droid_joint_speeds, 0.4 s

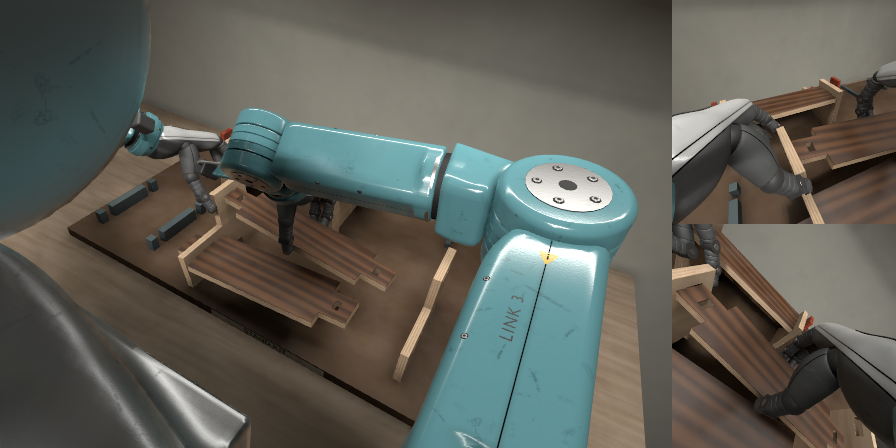R joints 104 8 -96 104 57 -91 98, 477 27 120, 1 -5 -100, 100 -2 1, 58, tips 20 6 125, 21 79 126, 4 79 127. L joints 113 69 -117 123 64 -29 82, 487 185 122, 0 -61 -80, -100 0 0, 46, tips 16 -4 125, 16 -84 125, 7 -45 62. Torso joints 296. Camera 67 -211 547, 69 32 -65, 48 -87 8

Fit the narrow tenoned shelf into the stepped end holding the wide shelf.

[0.07, -0.13, 0.02, -0.19, 0.12, -0.06, -0.22, 0.56, 0.000, 0.000, 0.000, 0.000, 0.000, 0.000, 0.000, 0.000, 0.000, 0.00, 0.00, 0.00, 0.00, 0.00, 0.00, 0.00, 0.68, 0.000, 0.000, 0.000, 0.000, 0.000, 0.000, 0.000, 0.000, 0.000, 0.000]
